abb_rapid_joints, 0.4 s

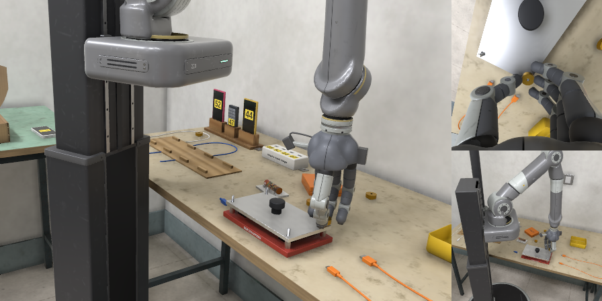R joints -16 46 -5 130 40 6 -120, 427 75 65, 0 0 -100, 0 100 0, 22, tips 0 -21 175, 30 16 176, 0 24 178, -30 16 176. Torso joints 887. Base. Camera 626 -799 458, -43 86 -30, 89 46 5
MoveAbsJ [-16.1,46.4,-4.8,129.6,39.9,6.2,-120.2], vmax, fine, tool0;
g_MoveTo 22.2;
Set_thumb [0.0,-21.2,174.7];
Set_index [30.3,16.2,176.4];
Set_middle [0.0,24.3,178.5];
Set_ring [-30.3,15.7,176.4];
Set_torso [886.7];
Set_base [0.0,0.0,0.0];

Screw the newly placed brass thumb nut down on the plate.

MoveAbsJ [-23.7,47.3,-12.3,129.7,65.5,11.3,-95.1], vmax, fine, tool0;
g_MoveTo 7.1;
Set_thumb [0.0,-15.1,172.6];
Set_index [30.3,16.3,176.4];
Set_middle [0.0,15.2,175.6];
Set_ring [-30.3,15.9,176.4];
